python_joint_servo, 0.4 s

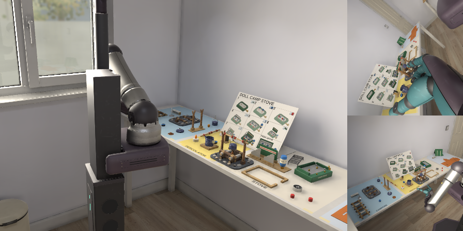R joints -101 56 -3 83 -53 109 -119, 197 424 274, 99 10 -3, 10 -99 -12, 72, tips 15 -12 123, 16 105 124, 6 44 74, -10 40 66, -22 39 60. Torso joints 711. Base. Camera -359 -1166 746, 41 86 -31, 91 -41 4
arm.servo_j([-1.756, 0.975, -0.046, 1.446, -0.927, 1.908, -2.077])
arm.gripper.move(0.072)
arm.move_thumb(0.015, -0.012, 0.123)
arm.move_index(0.016, 0.105, 0.124)
arm.move_middle(0.006, 0.044, 0.074)
arm.move_ring(-0.010, 0.040, 0.066)
arm.move_little(-0.022, 0.039, 0.060)
torso.move(0.711)
base.move(0.000, 0.000, 0.000)

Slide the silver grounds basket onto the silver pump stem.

arm.servo_j([-1.616, 0.910, -0.098, 1.498, -0.896, 1.749, -1.750])
arm.move_index(0.016, 0.106, 0.124)
arm.move_little(-0.021, 0.039, 0.059)
